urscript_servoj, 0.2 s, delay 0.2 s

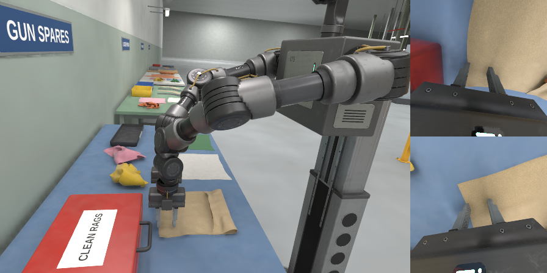R joints 77 -4 -124 56 -55 6 68, 556 -56 814, 0 0 -100, -100 4 0, 39. L joints 79 1 -128 63 -51 7 66, 558 95 815, 0 0 -100, -100 4 0, 39. Torso joints 846. Base. Camera 587 791 1351, -18 -93 -32, -98 17 7
servoj([1.3382, -0.0681, -2.1609, 0.9838, -0.9674, 0.1018, 1.1913]) # right
rq_move(165) # right
servoj([1.3849, 0.0130, -2.2398, 1.0965, -0.8869, 0.1138, 1.1513]) # left
rq_move(164) # left
set_torso([0.846])
set_base([0.000, 0.000, 0.0000])

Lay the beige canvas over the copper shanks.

servoj([1.3330, -0.0714, -2.1638, 0.9728, -0.9642, 0.1045, 1.1864]) # right
rq_move(164) # right
servoj([1.3784, 0.0096, -2.2421, 1.0845, -0.8837, 0.1161, 1.1463]) # left
set_base([0.000, 0.000, 0.0004])
